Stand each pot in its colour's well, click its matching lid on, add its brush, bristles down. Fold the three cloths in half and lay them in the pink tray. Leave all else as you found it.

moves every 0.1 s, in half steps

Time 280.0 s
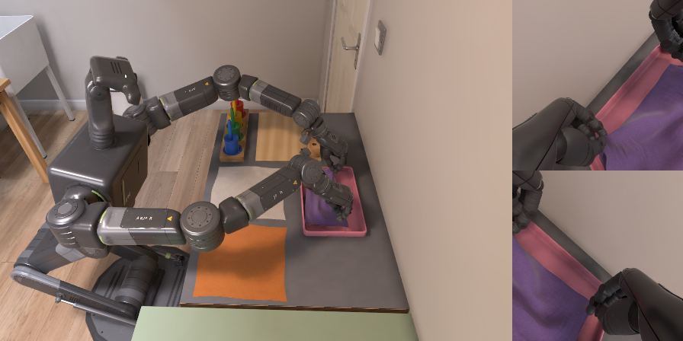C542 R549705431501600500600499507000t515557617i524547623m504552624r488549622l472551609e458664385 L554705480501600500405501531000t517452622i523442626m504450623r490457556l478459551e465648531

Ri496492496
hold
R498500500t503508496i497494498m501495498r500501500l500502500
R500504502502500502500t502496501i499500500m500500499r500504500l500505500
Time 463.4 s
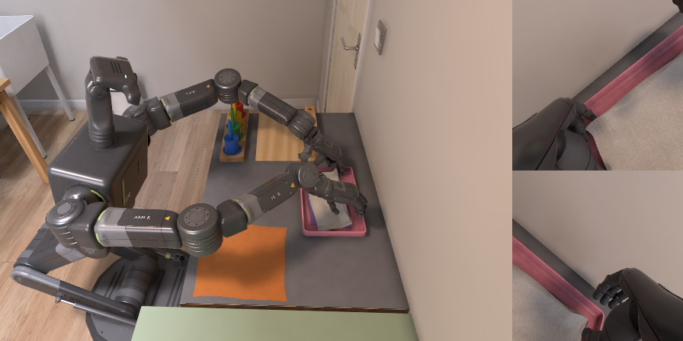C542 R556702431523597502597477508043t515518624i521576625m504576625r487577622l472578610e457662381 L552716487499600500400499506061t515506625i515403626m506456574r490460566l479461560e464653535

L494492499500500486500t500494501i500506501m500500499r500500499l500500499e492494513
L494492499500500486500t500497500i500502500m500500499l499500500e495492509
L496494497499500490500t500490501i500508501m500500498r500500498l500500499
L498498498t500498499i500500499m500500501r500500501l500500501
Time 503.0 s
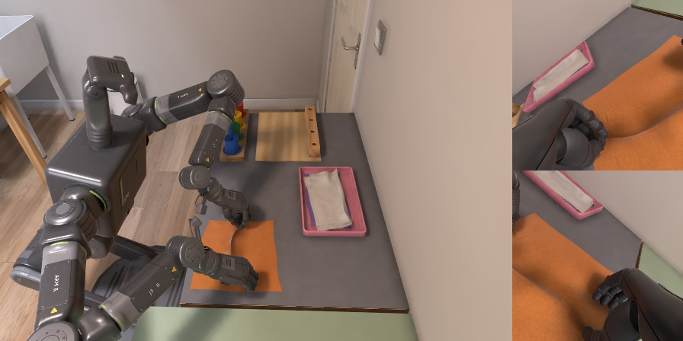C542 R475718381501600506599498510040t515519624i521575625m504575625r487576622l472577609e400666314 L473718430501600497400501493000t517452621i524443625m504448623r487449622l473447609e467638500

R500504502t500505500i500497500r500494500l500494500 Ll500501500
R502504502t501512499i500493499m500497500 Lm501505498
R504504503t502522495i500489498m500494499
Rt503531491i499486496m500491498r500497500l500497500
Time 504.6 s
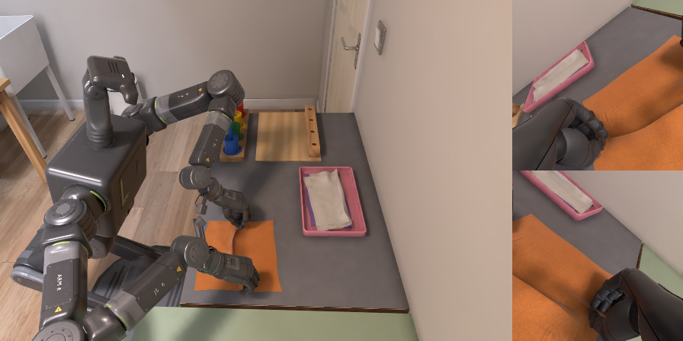C542 R478718381502600506599498510003t516543621i520560624m504562624r487561622l472563610e402667314 L473718430501600497400501493000t517452621i524443625m504448624r487449622l473448609e467638500

R498502502t500499501i500500501
Rt499496502i501501501m500500501l500498500
Rt499496502r500498500l500498500
Rt499496501m500500501r500498500l500498500
Rt500497501i500501500
Rt500496501r500498500l500499500
Ri500501500
hold
Rt499496501
R500504502r500501500l500501500
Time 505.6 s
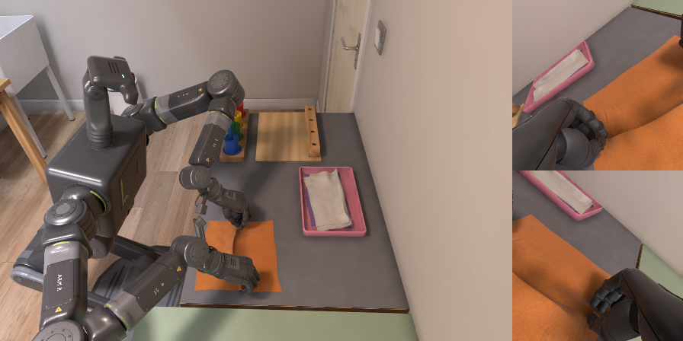C542 R478718381502600506599497510008t516538623i521561625m504561624r487558622l472560610e402667314 L473718430501600497400501493000t517452621i524443625m504448624r487449622l473448609e467638500

R502504502i500500501m500500501r500502500l500502500
R502504502t500499501m500502501r501500500l500500499
R504504503t501508498i500496499m500499500r500499500l500499500
R506504501t502520493i499490496m500496499r500498500
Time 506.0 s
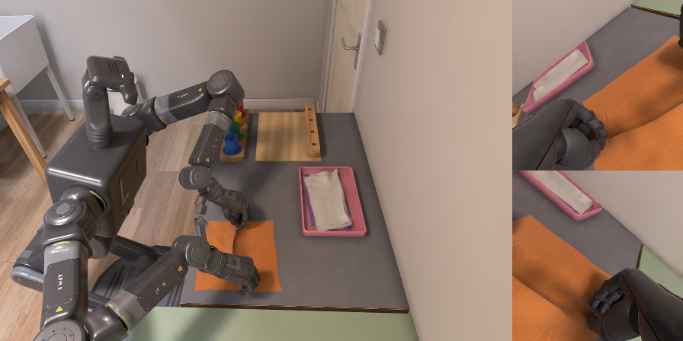C542 R479718381501600506599498510007t515538623i521559625m504560624r487558622l472560609e403667315 L473718430501600497400501493000t517452621i524443625m504448624r487449622l473448609e467638500

R508504501t503529486i499485494m500493497l500499500
Rt503524488r500499500l500499500
Rr500499500l500499500
hold
Ri499486495m501494499r500499500l500499500
Rt503522489
Rr500499500l500499500
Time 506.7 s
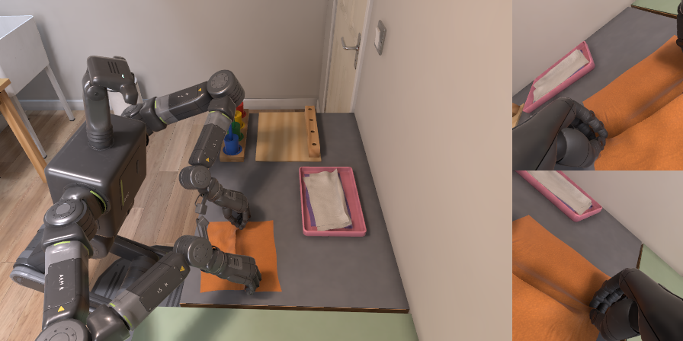C542 R480718381502600506599498510000t515545621i521559625m504558624r487556622l472558609e404667315 L473718430501600497400501493000t517452621i524443625m504448624r487449622l473448609e467638500

Ri499485494r500498500l500499500
Rt504523488m500494497
Rl501499500
hold
R498502502
R498498502 L502498502
R498496502 L502494502
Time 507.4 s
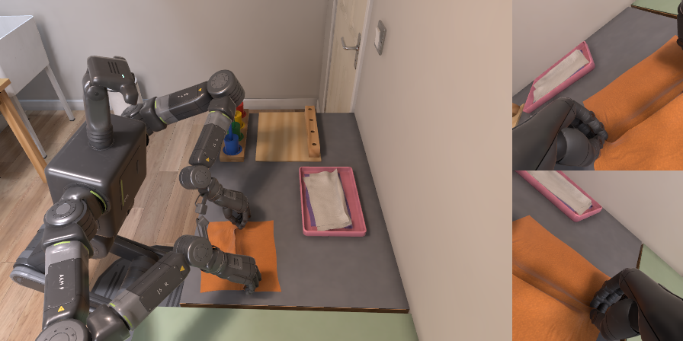C542 R480718381502600506599498510000t515545621i520559625m504558624r487554622l473556609e404667315 L474717430501600497400501493000t517449620i523446624m504448623r487449622l473448609e467637500

R498492502 L500490502
R498488502 L498488502
R498482502 L498484502t503482490
R498478502 L498480502
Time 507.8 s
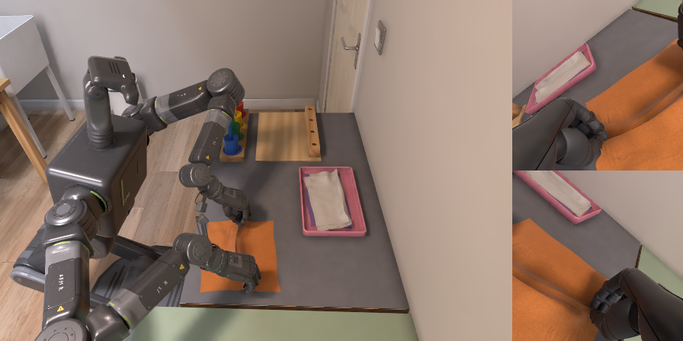C542 R480715381502600506599498510000t515545621i520559625m504557624r487554622l473556609e404666315 L474715430501600497400501493000t515448620i524447624m504448624r487449622l473448609e467636500

R498478502 L497478504
R500478502 L499478504
R500484502 L500484502
hold
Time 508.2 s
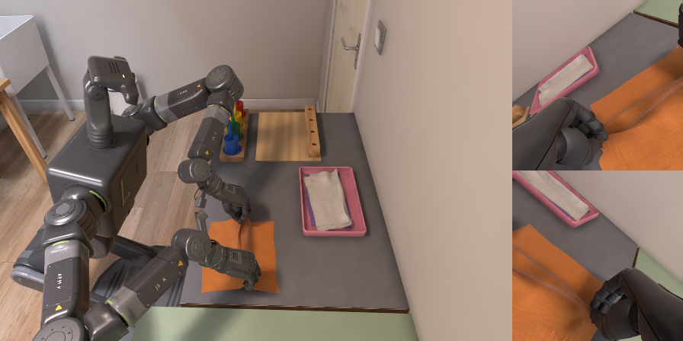C542 R480712381501600506599498510000t515545621i520559625m504557624r487554622l473556609e404665315 L474711430501600497400501493000t515448620i524447624m504448623r487449622l473448609e466634502

hold
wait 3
L498488502t503485491i496513494l500499500
L498480502t502496498i497507497m500501500r500497500l500497500
L500484502t500513503i499498500m500494501r500493500l500492500
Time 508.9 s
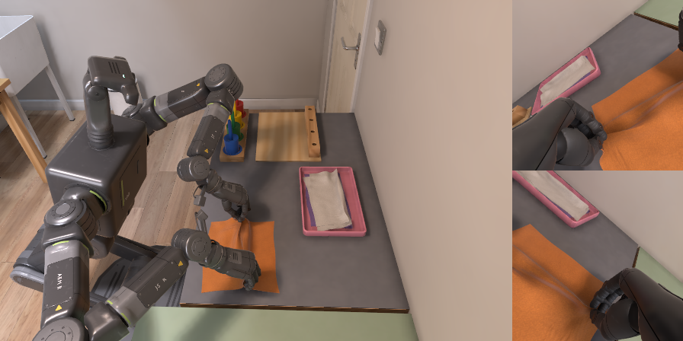C542 R480712381501600506599498510000t515545621i520559625m504557624r487554622l473556609e404665315 L474709430501600497400501493000t515449620i522445625m504448623r487448622l473446609e465633502

L502492500t500516505i499497501m500494502r500493500l500494500
L504496501498502500500t500524505i500492500m500487502r500490500l500492500
L502498500t501512502i499496500m500495501r500496500l500496500
L502498502500502502500t500509500i500493500m500494500r500493500l500492500
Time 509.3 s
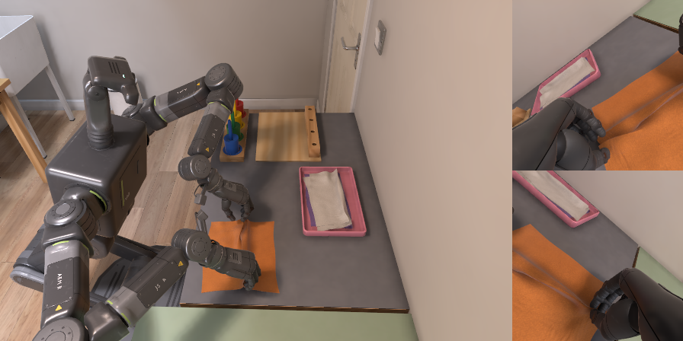C542 R480712381501600506599498510000t515545621i520559625m504557624r487554622l473556609e404665315 L474709430501600497400501494016t515469625i521439625m504438625r487439622l473438609e465633503

L502498500500504500500t500501500i500498500m500499500r500497500l500497500
Lt500506500i500493500m500494500r500493500l500492500
L502498500500502500500t500502500i500497500m500497500r500497500l500497500
Lt500507500i500493500m500493500r500493500l500493500
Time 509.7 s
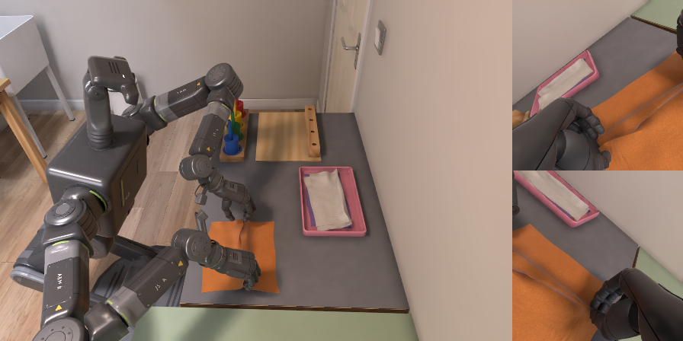C542 R480712381501600506599498510000t515545621i520559625m504557624r487554622l473556609e404665315 L475709430501600497400500496026t515473624i521433625m504433625r487432622l473430609e465634503

L502496500500502500500t500502500i500498500m500498500r500498500l500498500
L502496500500504500500t500507500i500493500m500494500r500493500l500493500
Lt500502500i500498500m500498500r500498500l500498500
L502498502t500507500i500493500m500493500r500493500l500493500
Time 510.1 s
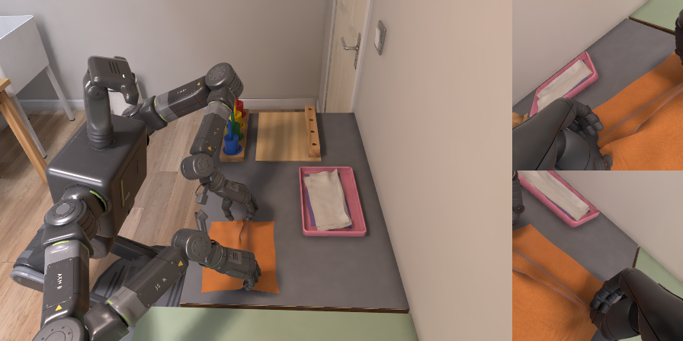C542 R480712381501600506599498510000t515545621i520559625m504557624r487554622l473556609e404665315 L476708430500600497400500498036t515479624i521427625m504427625r487427622l472425609e465634504

L502498502500502500500
hold
Ll500499500
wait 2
L496510501i500501500m500501500r500501500l500501500e502502498
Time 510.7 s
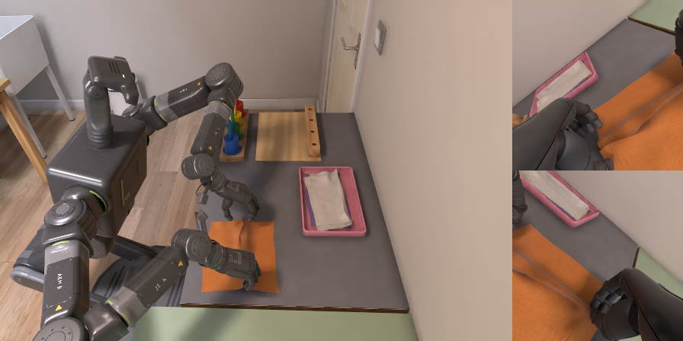C542 R480712381501600506599498510000t515545621i520559625m504557624r487554622l473556609e404665315 L476708430500600497400500498046t515484624i521423625m504423625r487422622l472420609e465634504

L492524501t500499500i499500500m501500500e505508493
L490530503500502500500i500501500m500501500e507514491
Re500492500 L492528503e505514491
L494522503
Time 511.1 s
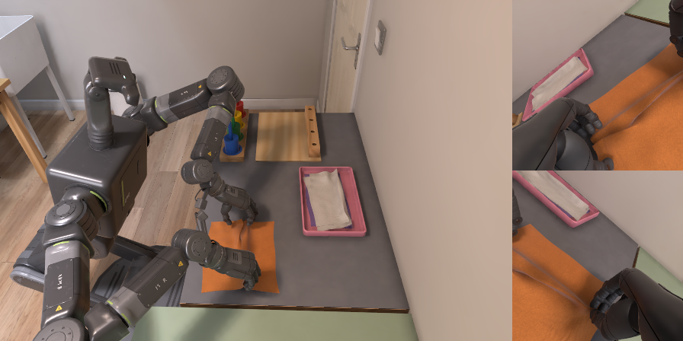C542 R480712381501600506599498510000t515545621i520559625m504557624r487554622l473556609e404665315 L475714430500600497400500499045t515483624i521423625m504423625r487423622l472421609e466636502

L496516501
L498512502
L500510502
L500506502
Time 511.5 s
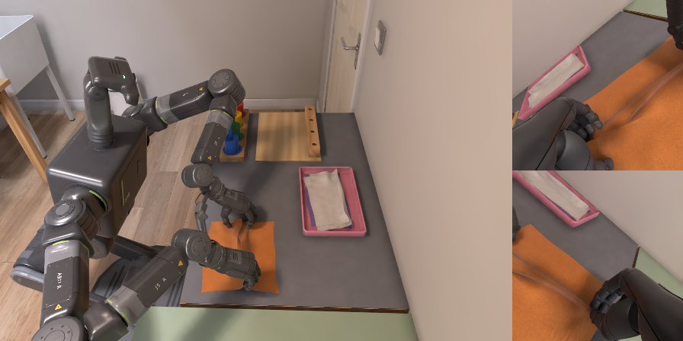C542 R480712381501600506599498510000t515545621i520559625m504557624r487554622l473556609e404664315 L474718430500600497400500499044t515483624i521424625m504424625r487423622l472421609e467638502

Lt500502500i500498500m500497500r500498500l500498500
L496502501t500502500
L494502501t500504500i500497500m500495500r500497500l500498500
L494502503t500506500i500497500m500494501r500497500l500497500
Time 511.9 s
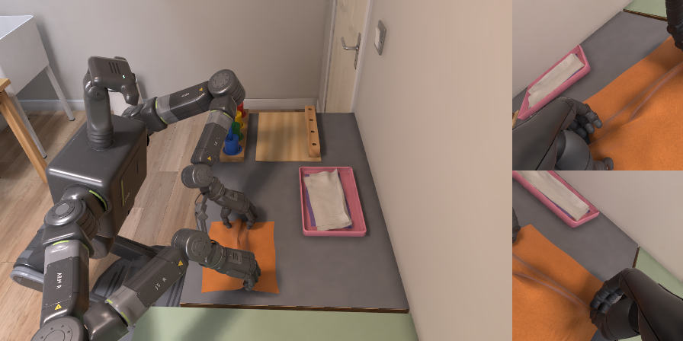C542 R480712381501600506599498510000t515545621i520559625m504557624r487554622l473556609e404664315 L474718430500600497400500499045t515482624i521422625m504423625r487421622l472419609e467638501

L492502503i500497500r500498500l500498500
L492500503t500510500i500495500m501492501r500497500l500497500
L492502501i499497500r500499500l500499500
L494502501t501510500i500496500m500491501r500496500l500496500
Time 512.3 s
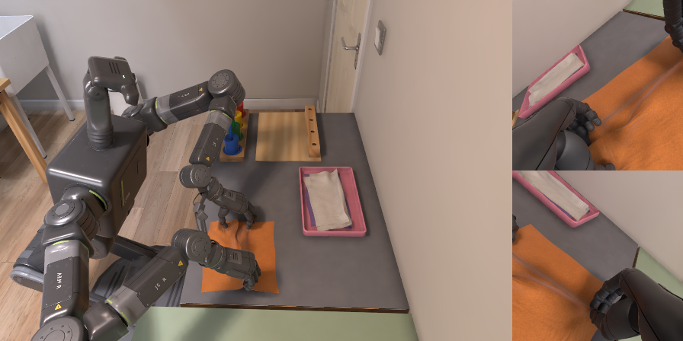C542 R480712381501600506599498510000t515545621i520559625m504557624r487554622l473556609e404664315 L473718430501600497400501499058t515490624i521417625m504418625r487418622l472415609e467638501

L494500501i500498500m500492501
L494500501t501509500i500496500m500489501r500495500l501498500
L494502501t500506500m500490501l501498500
L494502501t499502500i500496500m500488500r500496500l500496499
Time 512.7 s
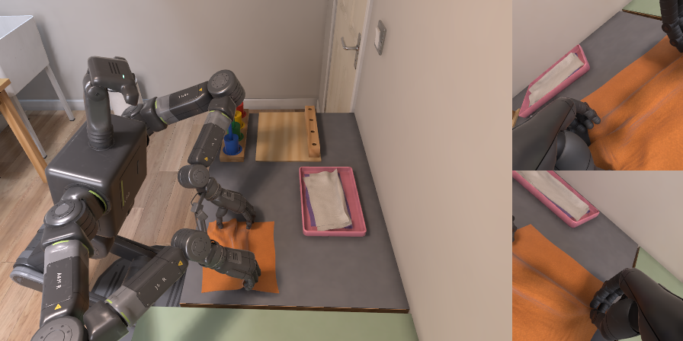C542 R480712381501600506599498510000t515545621i520559625m504557624r487554622l473556609e404664315 L472718430501600497400501499071t516499624i521413625m504413625r487413622l472411609e467638500

L494502501t499499500i500496500m500487500r500496500l500496499
L496500501t500499500i500496500m500487500r500496500l500497499
L495500503t500501500i500497500m500488500r500496500l500496498
L494500503t500503500i500497500m500490500r500496500l500496498
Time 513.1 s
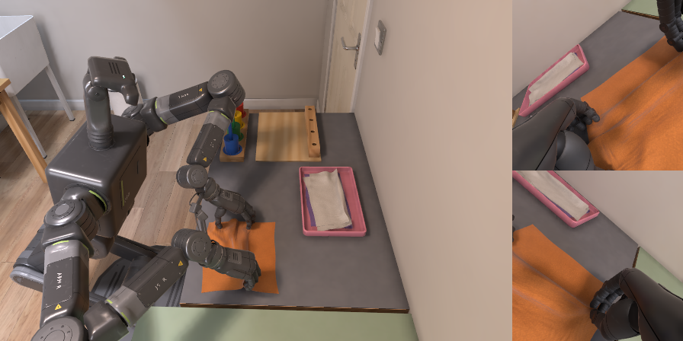C542 R480712381501600506599498510000t515545621i520559625m504557624r487554622l473556609e404664315 L471718430501600497400501499077t515498624i521409625m504404625r487408622l472408608e467638500

L494500503i500497500
L494500503t500506500i500496500m500493500r500497500l499494498
L494500503
Lt500507500i500496500m500494500r501496500l499494497
